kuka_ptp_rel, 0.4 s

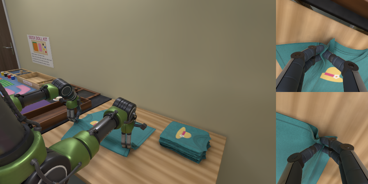R joints -5 8 86 13 -55 159, 601 -163 38, 0 -1 -100, -93 -38 0, 0, tips 0 -7 145, 12 5 147, -12 4 147. L joints -3 10 83 -13 -54 -159, 615 208 38, 0 0 -100, 97 24 0, 0, tips 0 10 145, 12 -3 146, -12 -4 146. Torso joints 687. Base. Camera 90 -502 557, 80 46 -38, 51 -86 3

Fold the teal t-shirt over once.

R: PTP_REL {A1 0.23, A2 -0.30, A3 6.84, A4 -0.23, A5 -6.50, A6 0.81}
R: GRIP(0.1)
L: PTP_REL {A1 -0.10, A2 -0.55, A3 7.12, A4 0.43, A5 -6.26, A6 -1.26}
